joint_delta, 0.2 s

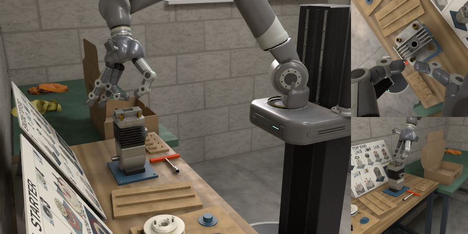R joints 30 25 28 87 -11 87 7, 622 22 1063, 0 42 -91, 75 -60 -28, 15, tips 0 -20 158, 30 125 157, 0 18 160, -30 123 158. Torso joints 680. Base. Camera 898 1036 1364, -35 -88 -33, -92 38 -2

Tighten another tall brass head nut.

R474498502486455502487493t500503499i500499501m500497499 B500500500
